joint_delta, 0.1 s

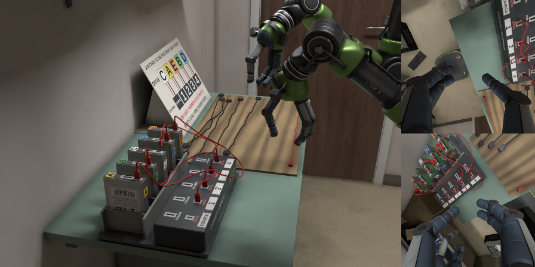R joints -24 0 132 26 -74 155, 468 26 323, 27 27 -92, -52 -77 -38, 31, tips 0 -25 146, 12 24 147, -12 24 147. L joints 1 -16 142 14 -91 158, 370 206 252, -3 5 -100, 91 -42 -5, 51, tips 0 35 145, 12 -33 147, -12 -33 147. Torso joints 785. Base. Camera 323 1146 690, 24 -87 -43, -97 -26 -2

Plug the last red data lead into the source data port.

R499500500499500501501t500500500i500500500m500500500 L501500500501500499500t500500500i500500500m500500500 B500439501
